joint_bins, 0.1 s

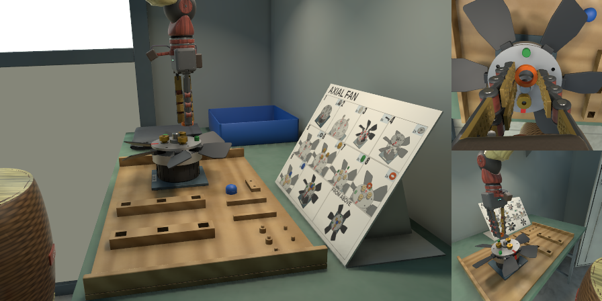R joints -13 5 28 91 0 55 11, 561 124 188, 1 0 -100, 3 -100 0, 30. Torso joints 146. Base. Camera 416 -909 387, 23 93 -28, 97 -24 -3

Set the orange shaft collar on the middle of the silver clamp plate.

127 126 130 131 128 125 129 50 128 128 128 128
